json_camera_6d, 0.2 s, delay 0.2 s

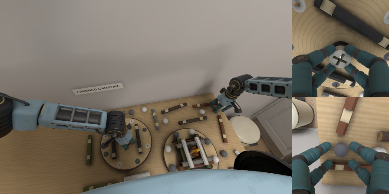R 408 62 753, 0 55 84, -97 21 -14, 29, tips 19 -23 132, 19 23 131, -19 23 131, -19 -23 131. L -99 205 641, 2 53 85, -64 -65 42, 14, tips 19 14 130, 19 -16 131, -19 -16 131, -19 15 130. Base. Camera 1463, 0 -55 -84
{"right": {"position": [0.408, 0.062, 0.753], "rotation": [0.253, 0.810, -0.529, -0.967, 0.213, -0.137], "gripper": 0.029, "thumb": [0.019, -0.023, 0.132], "index": [0.019, 0.023, 0.131], "middle": [-0.019, 0.023, 0.131], "ring": [-0.019, -0.023, 0.131]}, "left": {"position": [-0.099, 0.205, 0.641], "rotation": [-0.768, 0.553, -0.323, -0.640, -0.646, 0.416], "gripper": 0.014, "thumb": [0.019, 0.014, 0.130], "index": [0.019, -0.016, 0.131], "middle": [-0.019, -0.016, 0.131], "ring": [-0.019, 0.015, 0.130]}, "base": [0.000, 0.000, 0.000]}

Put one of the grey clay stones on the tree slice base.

{"right": {"position": [0.406, 0.074, 0.772], "rotation": [0.246, 0.811, -0.532, -0.969, 0.206, -0.134], "gripper": 0.013, "thumb": [0.019, -0.013, 0.132], "index": [0.019, 0.015, 0.131], "middle": [-0.019, 0.015, 0.131], "ring": [-0.019, -0.015, 0.131]}, "left": {"position": [-0.100, 0.210, 0.650], "rotation": [-0.781, 0.540, -0.313, -0.623, -0.646, 0.440], "gripper": 0.000, "thumb": [0.018, 0.008, 0.128], "index": [0.019, -0.004, 0.127], "middle": [-0.019, -0.003, 0.127], "ring": [-0.019, 0.005, 0.127]}, "base": [0.000, 0.000, 0.000]}
